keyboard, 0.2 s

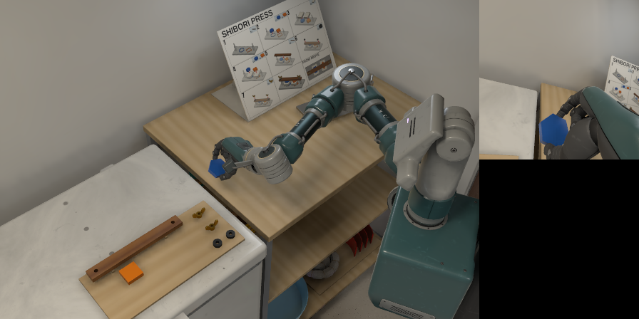R -51 1045 1030, -43 88 19, -33 -35 88, 28, tips 15 17 124, 16 74 125, 6 45 63, -10 43 56, -22 42 51. Base. Camera 1179, 0 70 71, 100 0 0

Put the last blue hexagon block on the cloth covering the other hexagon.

> d37 r3 w42 e6 j1 x15
